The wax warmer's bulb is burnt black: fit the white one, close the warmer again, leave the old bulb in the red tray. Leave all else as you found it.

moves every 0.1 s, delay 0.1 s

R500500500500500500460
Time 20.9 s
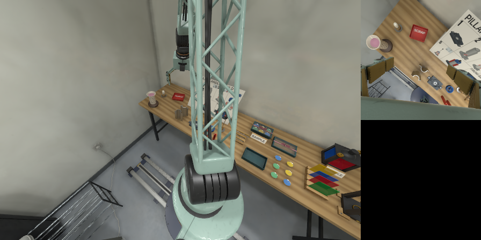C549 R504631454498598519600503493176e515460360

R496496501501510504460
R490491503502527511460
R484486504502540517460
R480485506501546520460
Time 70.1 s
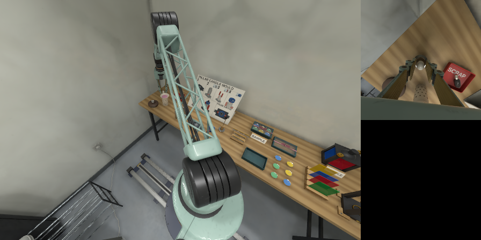C549 R457688514500600500600500507029e483535421

hold
hold
R500500500500500500492
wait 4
R500486500
R499471499
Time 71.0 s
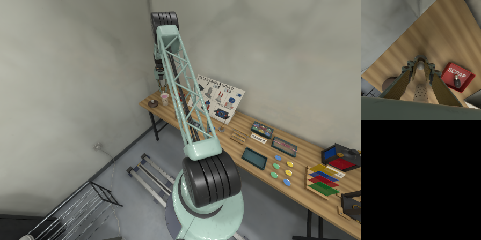C549 R457688514500600500600500507024e483535421

R497459495
R493463488499499500500
R484474474499497500500
R474485461499495500500
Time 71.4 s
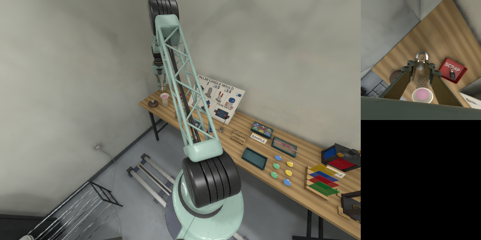C549 R455673511500600501600500508024e483525416

R469494454499494499500
R470495453499494499500
R470496453498494500500
R471497455498494500500
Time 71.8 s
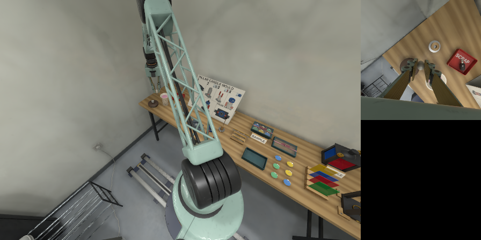C549 R442670492500600502599500516024e476512406

R477502464498496500500
R484505475498498500500
R492506488
hold
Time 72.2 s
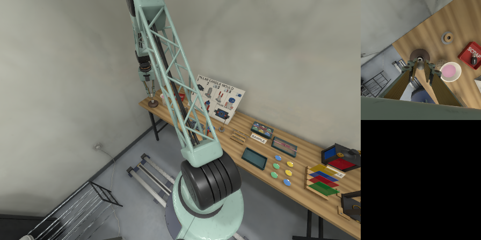C549 R433671478501600501598499521024e469505398

hold
hold
hold
R499510502
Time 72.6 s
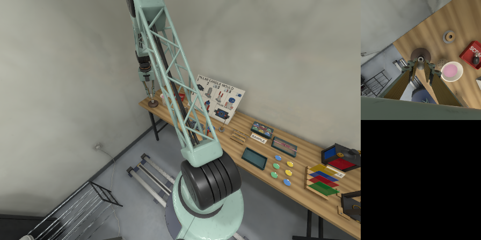C549 R433671478500600500598500521024e469506399

R499518503
R499520502
R500513500
R500509500
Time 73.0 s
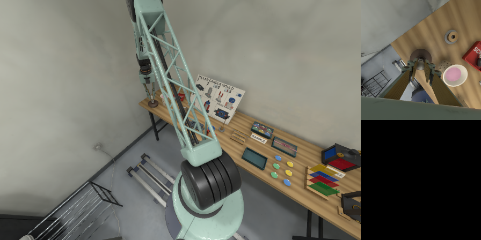C549 R433677479500600500598500521024e468510401

R500509500
R500506500
hold
hold
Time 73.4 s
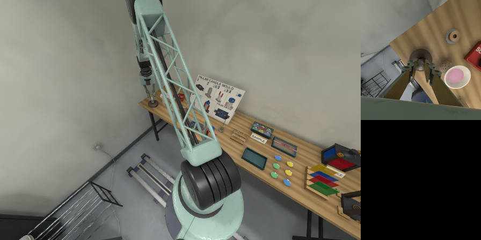C549 R433680478500600500598500521025e467512402

R500500501500517500500
R500500501500534500500
R499501501500542500500
R499501501500543500500
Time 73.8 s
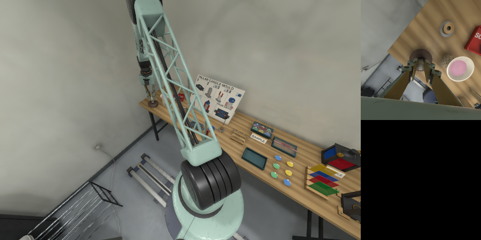C549 R433680478500600500599500490024e467512402

R499501501501543500500
R499501501501543500500
R498501501500543500500
R498501501500543501500
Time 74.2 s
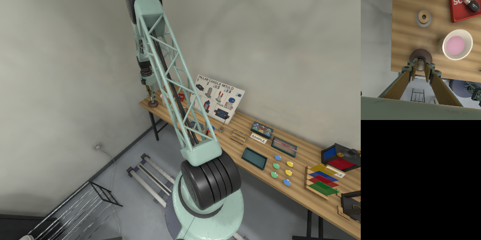C549 R434680478501600500575500434024e467512402

R498501502501543501500
R498500502501543500500
R498500503501543500500
R498501502501543501500
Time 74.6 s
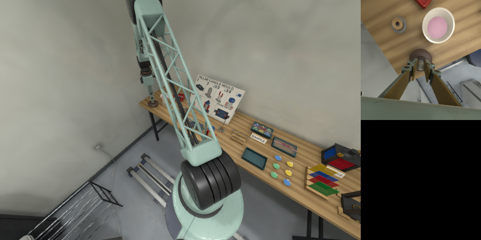C549 R434680478501600499523499403024e467512402

R498500502501543501500
R498500502501543501500
R498500502501543500500
R499500502501543500500
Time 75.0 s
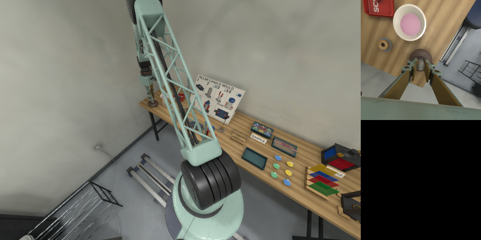C549 R433680478500600500462500408024e467512403

R499500502501543500500
R499500503501543500500
R499500503501543500500
R499500503501543500500
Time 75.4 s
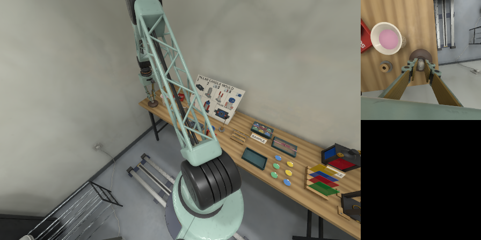C549 R433680478500600499415500447024e467512403

R500500502501543500500
R500500502501543500500
R500500502501543500500
R501500503501543500500
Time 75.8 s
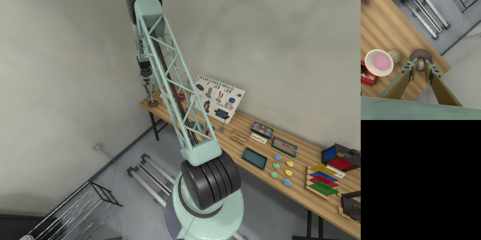C549 R433680478500600499400500506024e467512403

R501500503501543500500
R501500502501543500500
R501500501500543500500
R502500501500543500500
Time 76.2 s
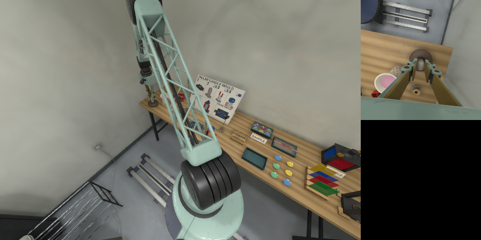C549 R433681478500600500422500563024e467512403

R502500500500543500500
R502500500500543499500
R502500499500543499500
R501500499500543500500
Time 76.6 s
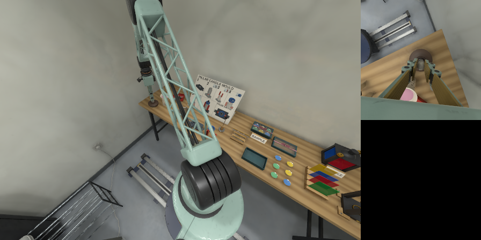C549 R433681479500600500473500596024e467512403

R501500499500543500500
R500500499499543500500
R500500498500543500500
R500500498500543500500
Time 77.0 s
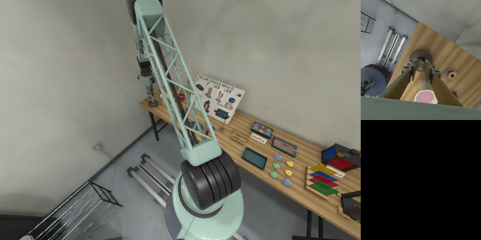C549 R433681479500600500535500594024e467512403

R500500498499543500500
R500500498499538500510
R499500499499522500500
R499500499500507500500
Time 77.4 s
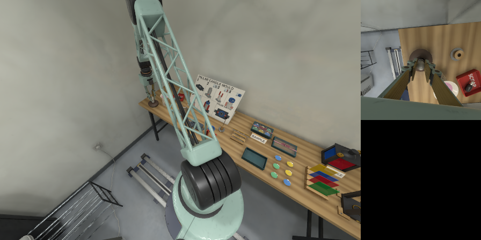C549 R433681479500600500579500561031e467512403

R500500500500501500500
R501500500500495500500
R500500500500479500500
R500500500500465500500
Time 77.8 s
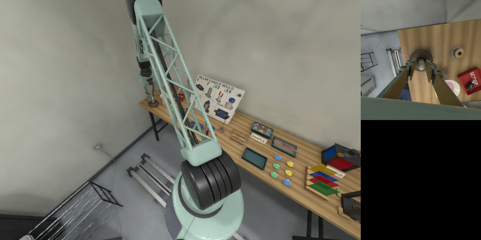C549 R433681479500600500577500564035e467512403

R500499500500458500500
R500500500500458500500
R500501500499458500500
R500500500499458500500
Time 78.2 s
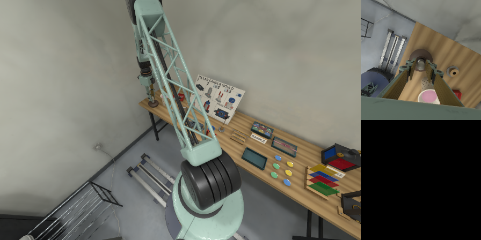C549 R433681478500600500528500596035e467512403

R500500501500457500500
R500500500500457500500
R500500500500458500500
R500500500500458500500
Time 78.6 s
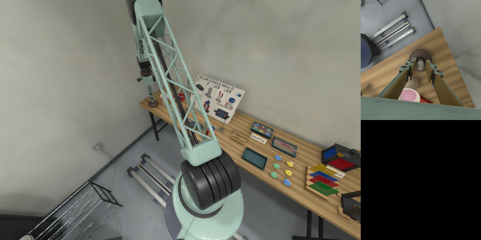C549 R433681479500600500466500594035e467513403

R500500500500458500500
R500500500500458500500
R500500500500458500500
R500500500500458500500
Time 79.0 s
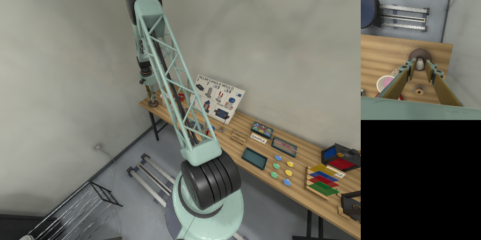C549 R433681479500600500418500557035e467513403

R500500500500457500500
R500500500500458500500
R500500500500458500500
R500500500500458500500
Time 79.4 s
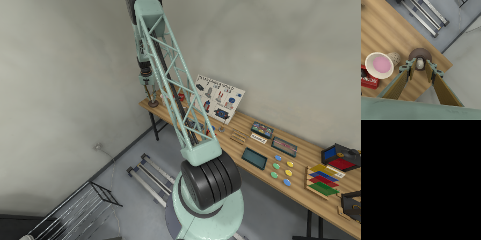C549 R433681479500600500400500499035e467512403

R500500500500457500500
R500500500500457500500
R500500500500458500500
R500500500500458500500
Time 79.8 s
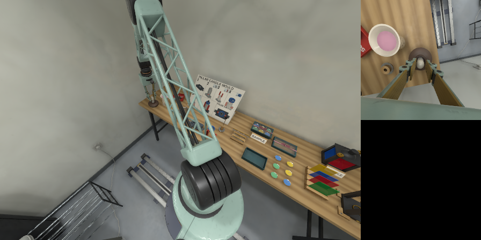C549 R433681479500600500420500441035e467512403

R500500500500458500500
R500500500500458500500
R500500500500458500500
R500500500500458500500
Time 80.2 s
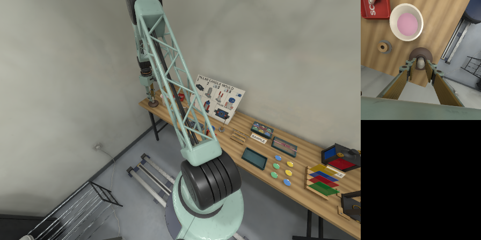C549 R433681479500600500469500405035e467512403

R500500500500457500500
R500500500500458500500
R500500500500458500500
R500500500500458500500
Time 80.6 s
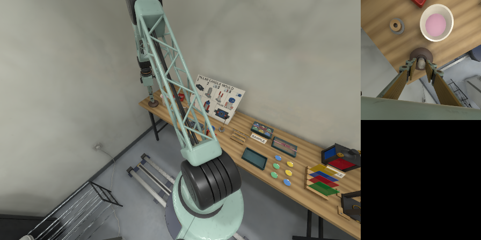C549 R433681479500600500530500405035e467512403

R500500500500457500500
R500500500500458500500
R500500500500458500500
R500500500500458500500
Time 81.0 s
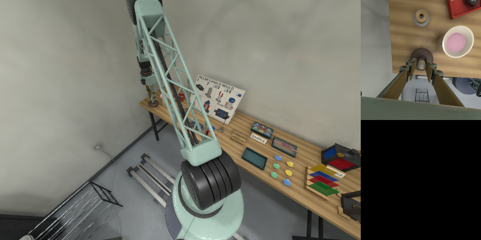C549 R433681479500600500580500440035e467513403

R500500500500457500500
R500500500500458500500
R500500500500458500500
R500500500500465500500
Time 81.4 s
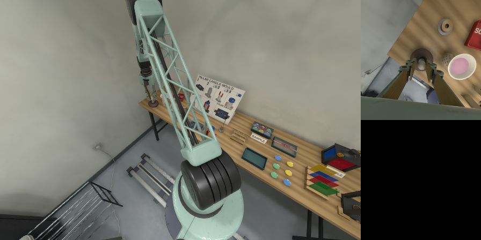C549 R433681479500600500600500497035e467513403

R500500500500481500500
hold
hold
R500500500500501500485
hold
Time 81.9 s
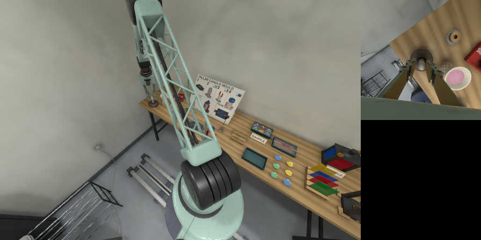C549 R433681479500600500598500522035e467513403

hold
hold
hold
hold
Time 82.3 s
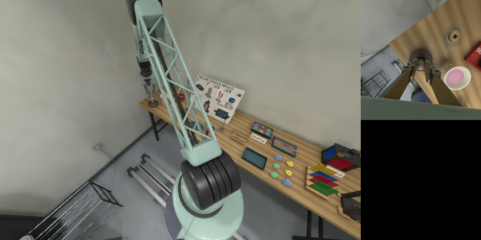C549 R433681479500600500598500521024e467513403

R499500499500500501493
R499500499500500501504
hold
hold
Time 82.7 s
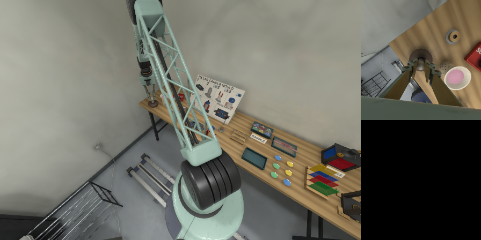C549 R433681479500600500598500521024e467512403

hold
hold
hold
R499500499500517500500
R499500499500535500500
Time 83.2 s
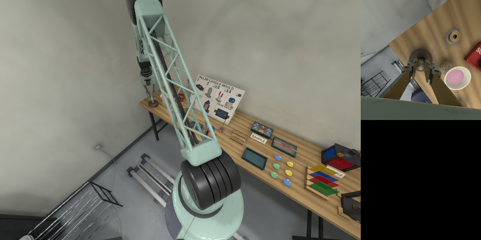C549 R433681479500600500598500519024e467512403

R499500499500543500500
R498500500500543501500
R498500500500543501500
R498500500500543501500
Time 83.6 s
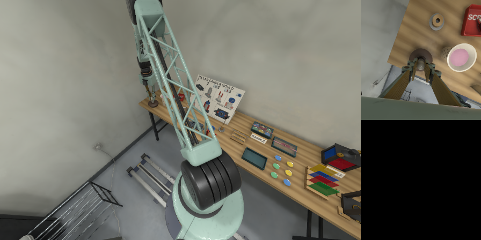C549 R433681479500600500592500460024e467512403

R498500500500543501500
R499500500500543500500
R498500500500543500500
R498500500500543500500
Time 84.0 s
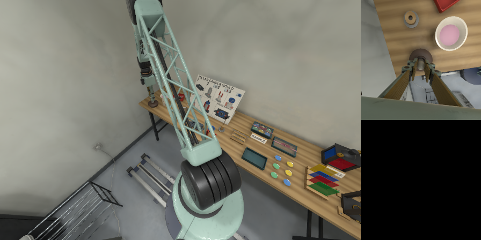C549 R433681478501600500552500414024e467512403

R498500501500543501500
R498500501500543501500
R498500501500543501500
R498500501500543500500
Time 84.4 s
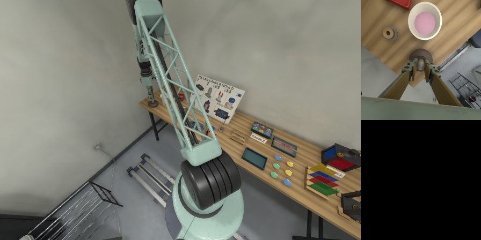C549 R433681478500600500492500400024e467513403

R498500501500543500500
R498500502501543500500
R498500502501543501500
R499500502501543501500
